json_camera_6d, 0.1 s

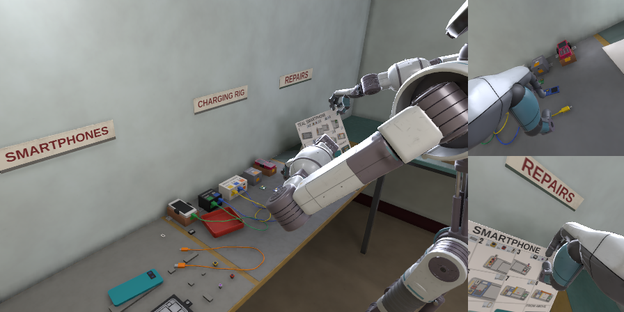R 568 -247 1756, -17 78 61, -47 -60 65, 4, tips 24 41 133, 27 76 136, 9 54 93. L 286 128 1484, -1 90 44, 89 21 -39, 19, tips 24 -31 134, 25 -86 135, 8 -54 93. Base. Camera 825, 0 -90 -44
{"right": {"position": [0.568, -0.247, 1.756], "rotation": [-0.869, 0.176, -0.462, -0.466, -0.605, 0.646], "gripper": 0.004, "thumb": [0.024, 0.041, 0.133], "index": [0.027, 0.076, 0.136], "middle": [0.009, 0.054, 0.093]}, "left": {"position": [0.286, 0.128, 1.484], "rotation": [0.446, -0.392, 0.804, 0.895, 0.209, -0.394], "gripper": 0.019, "thumb": [0.024, -0.031, 0.134], "index": [0.025, -0.086, 0.135], "middle": [0.008, -0.054, 0.093]}, "base": [0.000, 0.000, 0.000]}

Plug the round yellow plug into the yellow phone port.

{"right": {"position": [0.568, -0.247, 1.756], "rotation": [-0.869, 0.175, -0.463, -0.466, -0.605, 0.646], "gripper": 0.004, "thumb": [0.024, 0.040, 0.134], "index": [0.027, 0.076, 0.136], "middle": [0.009, 0.054, 0.093]}, "left": {"position": [0.300, 0.139, 1.499], "rotation": [0.421, -0.405, 0.812, 0.907, 0.200, -0.371], "gripper": 0.019, "thumb": [0.024, -0.030, 0.134], "index": [0.025, -0.086, 0.135], "middle": [0.009, -0.054, 0.093]}, "base": [0.000, 0.000, 0.000]}
